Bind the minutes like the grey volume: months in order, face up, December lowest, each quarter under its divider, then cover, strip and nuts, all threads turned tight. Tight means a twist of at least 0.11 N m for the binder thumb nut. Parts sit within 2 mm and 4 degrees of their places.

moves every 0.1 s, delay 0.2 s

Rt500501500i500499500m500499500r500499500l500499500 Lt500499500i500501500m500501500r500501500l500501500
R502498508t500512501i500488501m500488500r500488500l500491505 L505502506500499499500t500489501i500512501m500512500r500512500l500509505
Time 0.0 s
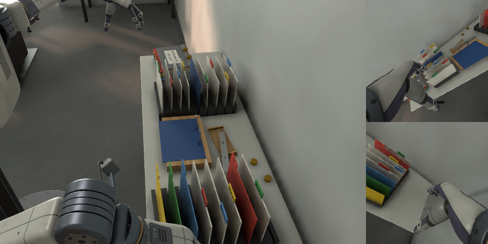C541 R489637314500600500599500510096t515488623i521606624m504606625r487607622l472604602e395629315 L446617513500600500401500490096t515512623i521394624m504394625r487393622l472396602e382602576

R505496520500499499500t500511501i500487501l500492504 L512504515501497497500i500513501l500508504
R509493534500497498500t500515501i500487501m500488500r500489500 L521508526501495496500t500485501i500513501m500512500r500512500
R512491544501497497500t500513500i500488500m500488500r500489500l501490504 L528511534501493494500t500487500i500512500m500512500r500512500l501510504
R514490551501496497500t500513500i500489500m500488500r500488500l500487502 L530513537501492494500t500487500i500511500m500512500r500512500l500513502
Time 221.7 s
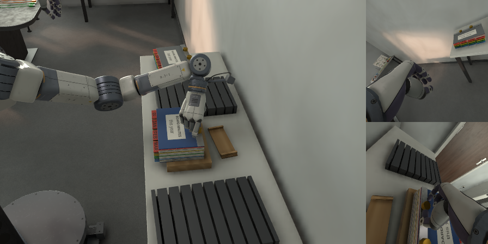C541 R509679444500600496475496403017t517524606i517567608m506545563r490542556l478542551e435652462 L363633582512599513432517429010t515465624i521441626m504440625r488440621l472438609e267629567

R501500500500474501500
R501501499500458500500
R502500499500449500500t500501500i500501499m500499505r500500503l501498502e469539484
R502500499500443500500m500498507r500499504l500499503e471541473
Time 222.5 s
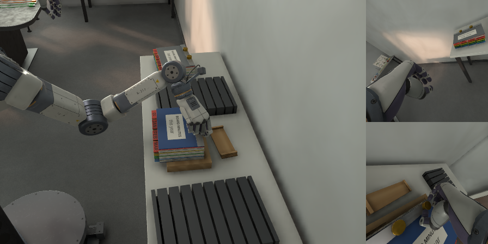C541 R510680444502600498569497428016t517525606i517568607m506543571r490541562l479540555e420670454 L362633582512599513432517429010t515465624i521441626m504440625r488440621l472438609e267629567

R501500499501441500500
R501500499501443500500
R501500500501442500500r500499501l501500501
R502501500501442501500m500500501r500499501
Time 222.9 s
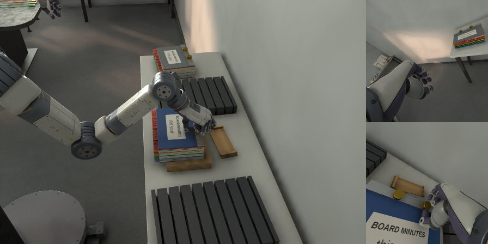C541 R510679444503600499599497511016t517525606i517569608m506543573r490541564l478540558e419679431 L362633582512598513432517429010t515465624i521441626m504440625r488440621l472438609e267629567

R502501500501442501500r500500501
R501500500501442501500r500500501l500500501
R501500500502443501500t501505500i501495500m500500501
R501500500502452501500
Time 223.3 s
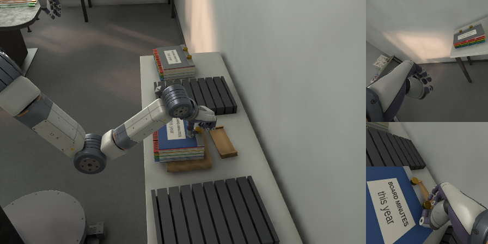C541 R511680445503600501569497573016t517525606i517569608m506543574r490540565l479539559e426677418 L362633582512598513432517429010t515465624i521441626m504440625r488440621l472438609e267629567

R501500500501463501500i500495500
R500499500501479501500t499498500i500495500
Rt499500499i500498499
Rt500504498i501494497m500500498r500500498l500500498
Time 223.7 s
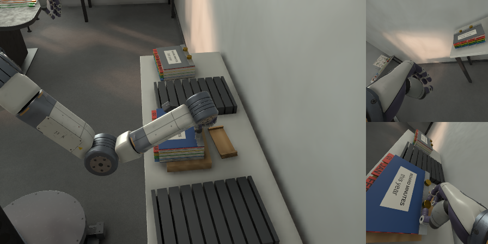C541 R511679445501600503512496599011t518528607i518564608m506543574r490540566l479539560e439666409 L362633582512598513432517429010t515465624i521441626m504440625r488440621l472438609e267629567

R500500499t501508497i502493495m500500497r500500497
Rm500500497l501500497
R500500499500507500500t501507498i502491497m500500497r500500497
R500499499500519500500t500508497i501490496m500500497r500500497l501501498
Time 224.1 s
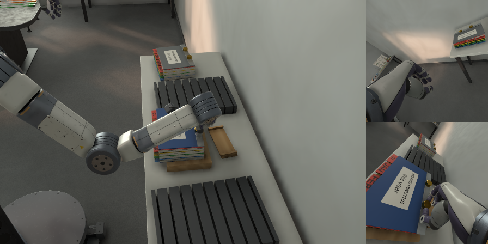C541 R511680445500600504511496599009t518529606i518563607m506543572r490540563l479539557e440666409 L363633582512599513432517429010t515465624i521441626m504440625r488440621l472438609e267629567

R499500499499535500500t500504499i500494498m500500497l500500498
R499500498499549500500m500500497r500500497l500500498
R499500498500557500500t500505498i501493497m500500497l500500498
R499500498500560499500t501506497i502492496m500500497r500501497l500501498e467521529
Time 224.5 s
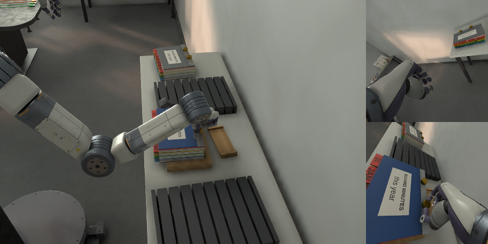C541 R511680445501600503544497590008t517530606i518563608m506543569r490540561l479540555e435670410 L362633582512599513432517429010t515465624i521441626m504440625r488440621l472438609e267629567

R499500499500561499500t501507497i502491496m500500497l500501498
R499500499499561500500t501508496i502490495m500500497l500501498
R499500499499561500500t501509496i502489495m500501498r499501498
R499500500499561500500t501510495i502488494e493495543
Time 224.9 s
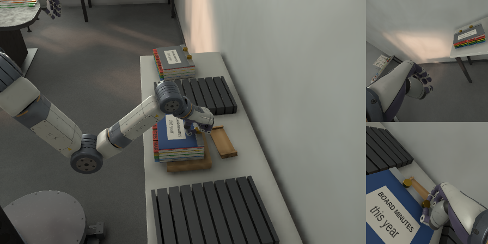C541 R510680444503600502596497529008t517530606i518563608m506544565r490541558l479541553e422679420 L362633582512599513432517429010t515465624i521441626m504440625r488440621l472438609e267629567

R499500500499561500500m500501499l500501499e504489534
R499500500499562500500r500502499
R500500500499561500500
R500500501499561500500
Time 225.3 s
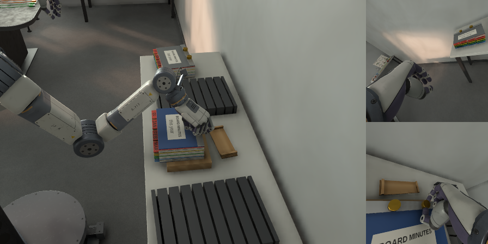C541 R509680444503600499585497448009t517530606i519562608m506545563r490542556l478542551e419678436 L362633582512598513432517429010t515465624i521441626m504440625r488440621l472438609e267629567

R501500501499561501500
R502500500499561501500e531453538
R501500500499552501500t501505498i500494498e526452536
R501500499499534501500t501500500i501500500e517463525
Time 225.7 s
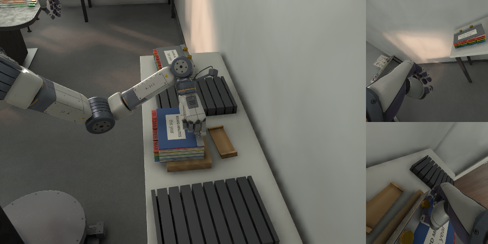C541 R508680445501600497518497402009t517530607i519562608m506545563r490543556l478542551e427666452 L362633582512598513432517429010t515465624i521441626m504440625r488440621l472438609e267629567

R501500499500517501500t500498500i500502500
R501500498t500496500i500504500
Rt500495500i499504499
Re500497502
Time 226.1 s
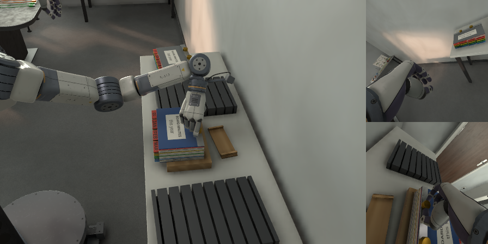C541 R509680445499600496476496403012t516527607i519564608m506545563r490543556l478542551e435652462 L362633582512598513432517429010t515465624i521441626m504440625r488440621l472438609e267629567

Rt501498500i500502500
R500500501500500500500t501499499
hold
Rt500501500i500501500m500500502r500499501l500499501
